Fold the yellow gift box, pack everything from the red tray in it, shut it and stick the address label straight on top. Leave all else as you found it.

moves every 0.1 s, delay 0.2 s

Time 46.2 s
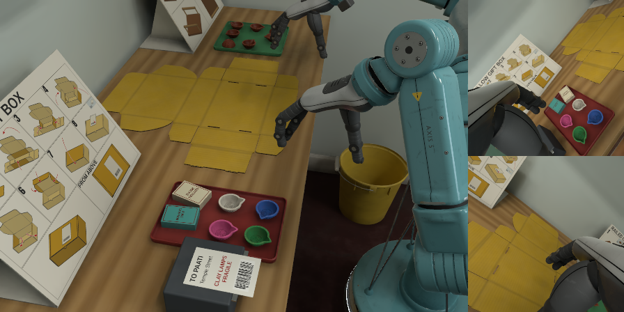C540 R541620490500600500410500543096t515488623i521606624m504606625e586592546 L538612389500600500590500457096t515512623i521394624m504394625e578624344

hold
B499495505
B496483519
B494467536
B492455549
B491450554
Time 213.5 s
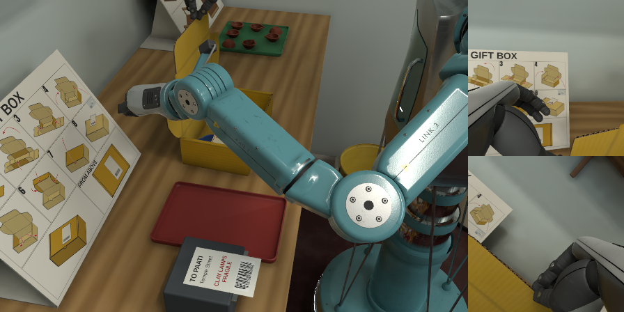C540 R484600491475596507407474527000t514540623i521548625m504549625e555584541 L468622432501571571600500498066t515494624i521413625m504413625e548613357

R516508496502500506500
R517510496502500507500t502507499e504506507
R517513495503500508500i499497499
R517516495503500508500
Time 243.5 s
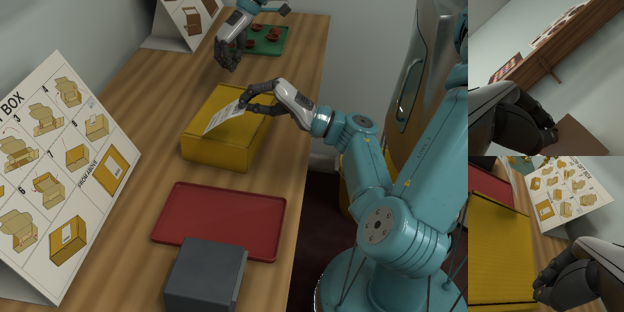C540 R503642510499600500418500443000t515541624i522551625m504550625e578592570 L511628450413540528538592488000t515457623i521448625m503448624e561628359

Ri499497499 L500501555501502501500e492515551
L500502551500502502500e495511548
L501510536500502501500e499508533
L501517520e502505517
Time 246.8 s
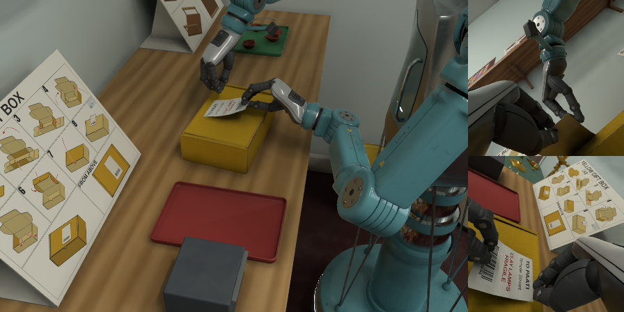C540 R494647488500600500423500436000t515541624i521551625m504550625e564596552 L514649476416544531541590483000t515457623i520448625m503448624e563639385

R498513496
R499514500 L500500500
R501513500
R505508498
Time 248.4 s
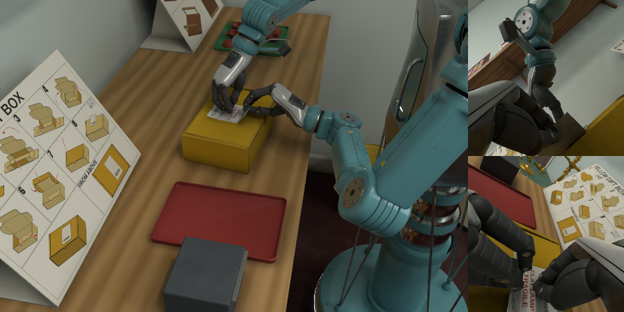C540 R502654480499600499424499435000t513545623i521549625m505549625e566601552 L514651476417547530544588482000t515458623i520448625m503448625e563639384

Rt502504498i501496499m499499500 L499499501500500499500t502488495i500512495m501505497
R501507500t501498500i502500500m499502501 L498498501499500497500t500501500i500501500m500501500
R502508500i500501500 L498497501499500496500i500499500m500499500
R502509500t501505498i500498499m500500499 L498498501498500495500t500501500i499498500m500498500
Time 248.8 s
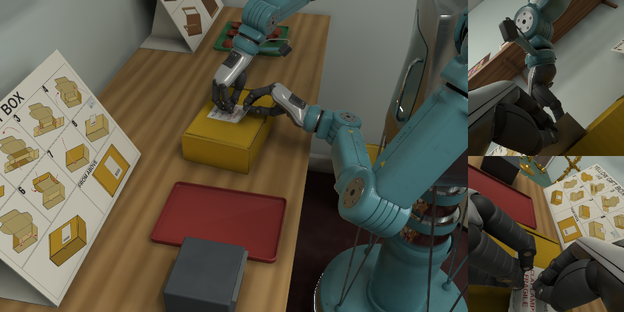C540 R502654481500600499424499435000t514543623i522549625m504549625e566601552 L514651476418548530545588482000t515458623i521448625m503448625e563639384

R502510500t503517493i498490495m501496498 L498499501498500494500t500500499i499497500m500497500
Rt505528486i498483490m501492496 L498500501498500493500t500501500i500497500m500497500
Ri497484491m501492496 L498500500497501492500t501508500i500492500m500491500
L499500499497501492500t501510500i501492500
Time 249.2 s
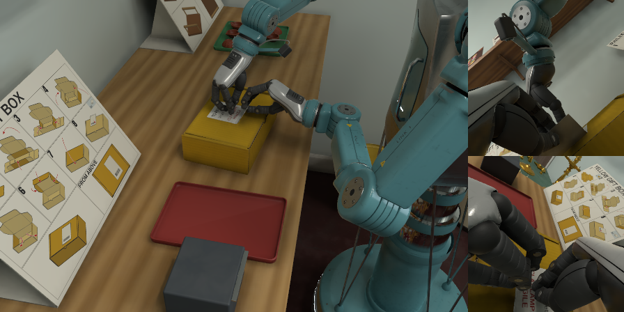C540 R502655480499600500424499435000t513542622i522546624m504548624e566601552 L514650476422555528551583480001t514461623i520445625m503445625e563638384

L501500499497501492500t501511500
Rt507526487i498484491 L502501500496502491500t501509501m501498500
L501500499496502491500t501506501
L501499499497502491500
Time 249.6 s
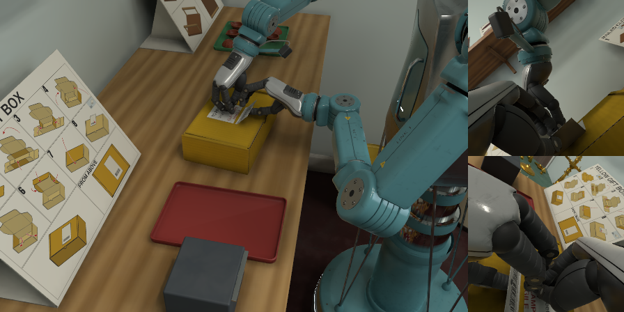C540 R502655480499600499424499435000t512545622i521545623m503547623e566601552 L514651476429565527560576475019t515471623i521438625m503437625e562638383

L503499499497502491500t500500501
L504499499497502492500t500499500
L509498498498505495500t500498500
L513497495501509500500t500497500m500500501e496494481
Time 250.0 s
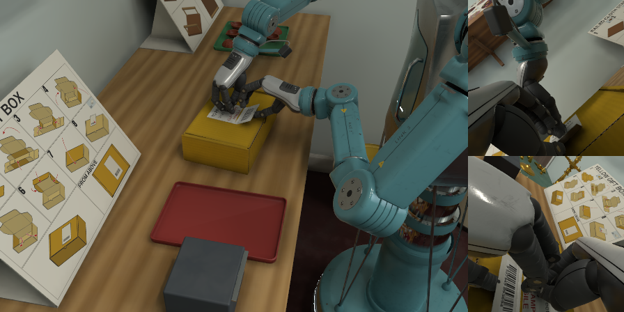C540 R502655480499600499424499435000t512546622i521545623m503547623e566601552 L515651476439575525568566470022t516474625i521437625m504437625e560636382

L516498493503513505500t499496500
L517498492504516508500
L515499494504513506500
L508500497502507503500
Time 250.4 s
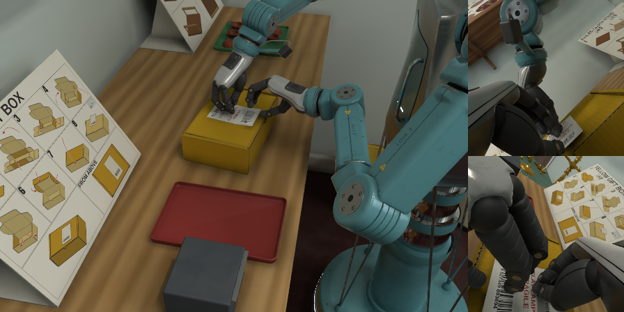C540 R502655480499600499424499435000t512546622i521545623m503548623e566601552 L521650474441573535562568461019t515471625i521437625m504437626e560634372

hold
hold
hold
hold
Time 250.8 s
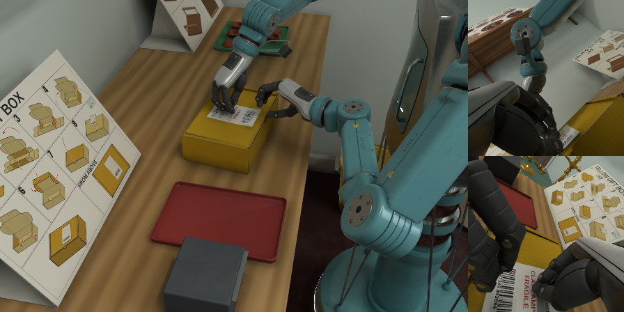C540 R502655480499600499424499435000t512546622i521545623m503548623e566601552 L524649473442569542555572457018t515470625i521437625m504437626e560633369

hold
L498500501
hold
hold
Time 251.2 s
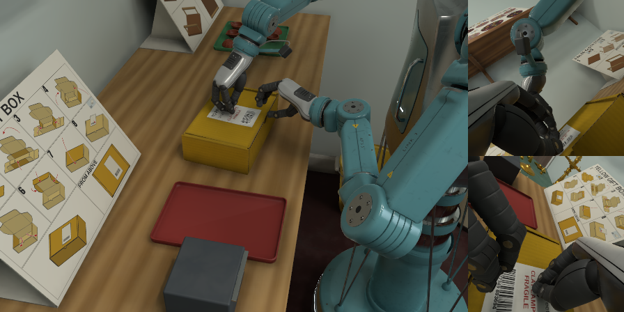C540 R502655480499600499424499435000t512546622i521545623m503548623e566601552 L524649473442569542555572458018t515470625i521437625m504437626e560633369

hold
R503506501t506520490i498489494m502496498 L493498483501505500500t500505500i500494501m500494500
R506504500t504501499i500506501m501507501 L487495466501511499500t500511500i500489501m500489500
R511504497t503478503i500522502m500522502 L483492458499513498500i500490500e493457446
R516504495500499499500t502470503i500530502m500527502 L481491459497512496500e493453453
